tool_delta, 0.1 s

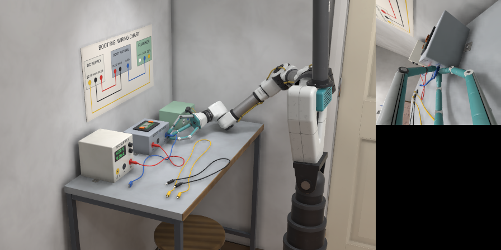R -86 876 2147, -77 19 -60, 17 98 9, 8, tips 0 -13 197, 3 7 196, -9 7 198. Base. Camera 914, 0 36 93, 100 1 0

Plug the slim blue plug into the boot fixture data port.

R498501499500502499504t500498500i506501501m499501500 B500500500
